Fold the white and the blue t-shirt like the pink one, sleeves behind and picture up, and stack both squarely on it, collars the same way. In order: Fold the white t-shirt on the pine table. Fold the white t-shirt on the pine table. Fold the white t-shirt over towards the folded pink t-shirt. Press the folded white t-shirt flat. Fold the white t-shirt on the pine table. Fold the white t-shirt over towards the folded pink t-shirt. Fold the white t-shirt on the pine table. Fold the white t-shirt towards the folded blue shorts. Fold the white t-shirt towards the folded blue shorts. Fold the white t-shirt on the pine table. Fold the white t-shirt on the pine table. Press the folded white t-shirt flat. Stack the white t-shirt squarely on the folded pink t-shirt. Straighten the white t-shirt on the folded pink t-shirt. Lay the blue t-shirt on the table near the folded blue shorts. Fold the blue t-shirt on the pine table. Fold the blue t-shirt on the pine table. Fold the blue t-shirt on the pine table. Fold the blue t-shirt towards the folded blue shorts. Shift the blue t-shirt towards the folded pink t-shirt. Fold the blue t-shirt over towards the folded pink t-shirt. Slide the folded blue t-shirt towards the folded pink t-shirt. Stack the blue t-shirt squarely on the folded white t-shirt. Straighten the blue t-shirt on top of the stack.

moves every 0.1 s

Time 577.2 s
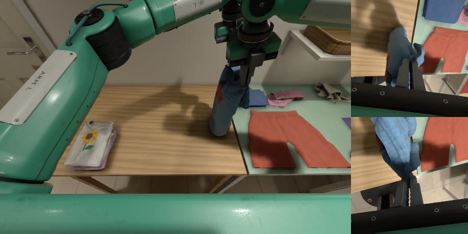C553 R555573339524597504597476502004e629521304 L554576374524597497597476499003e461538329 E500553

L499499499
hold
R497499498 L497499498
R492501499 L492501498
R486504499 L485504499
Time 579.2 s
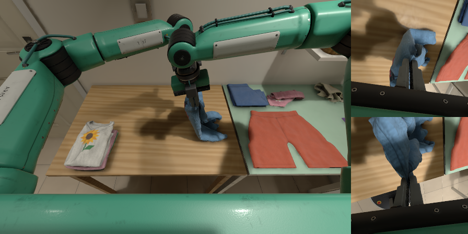C553 R519599338526596504596474502004e595528327 L517603373526597497597474499003e421555330 E500553

R479520499501500499500 L479520498
R479519499e475509509 L479520498500500499500
R480519498500500499500e474509508 L479519498500500499500
R480519499 L479520499500500498500
R480520499500501499500 L479520499
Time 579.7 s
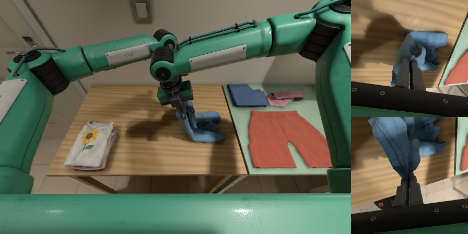C553 R508610338528596504596472502004e582533331 L506614373528596497596472499003e410561327 E500553

R480520499 L480520499500500499500
R481520499501500498500 L480520498500500499500
R481521498 L481520498500500499500
R480520498500500499500 L480520499500500499500
R480520499500500499500 L481519499500500499500
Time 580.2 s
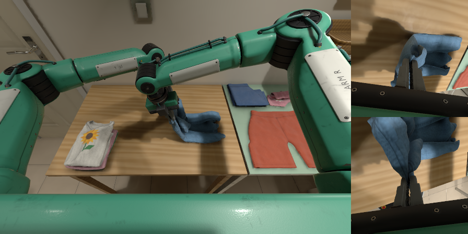C553 R497621337531595504595469501004e569540334 L496625373530595497595470500003e401568323 E500553

R481520500 L481519498
R481521499 L481519498500500499500
R481521499500500499500e475515501 L482520499
R480521499e474515500 L482519499500500499500
R480520499e476515499 L482519499
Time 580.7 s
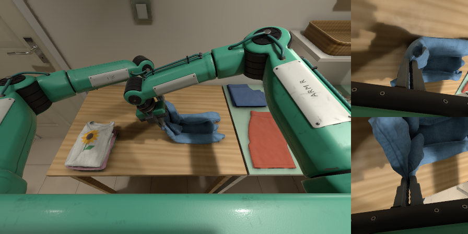C553 R486634337533594504594467502004e556549334 L486637372532595497595468500003e394574319 E500553

R481521498501500500500e476516498 L482520498501500499500
R481520499501500499500 L483518499
R482521499 L483518498500501499500
R482520499 L484518499
R482521499500500499500 L484519499500500499500
